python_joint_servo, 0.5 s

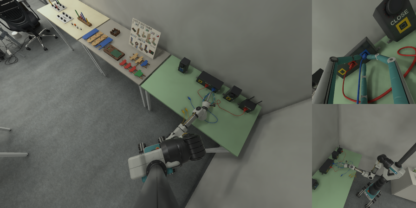R joints 11 -8 61 100 40 -20 110, 440 -732 48, 68 -73 -8, -28 -16 -95, 25, tips 0 -19 199, 15 9 199, -17 10 200. Torso joints 397. Base. Camera 45 -24 1099, 38 -11 -92, -28 -96 0
arm.servo_j([0.185, -0.132, 1.069, 1.744, 0.691, -0.342, 1.925])
arm.gripper.move(0.025)
arm.move_thumb(0.000, -0.019, 0.199)
arm.move_index(0.015, 0.009, 0.199)
arm.move_middle(-0.017, 0.010, 0.200)
torso.move(0.397)
base.move(0.000, 0.000, 0.000)

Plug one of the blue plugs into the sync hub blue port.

arm.servo_j([0.148, -0.185, 1.031, 1.854, 0.433, -0.407, 1.770])
arm.gripper.move(0.024)
arm.move_middle(-0.015, 0.011, 0.199)
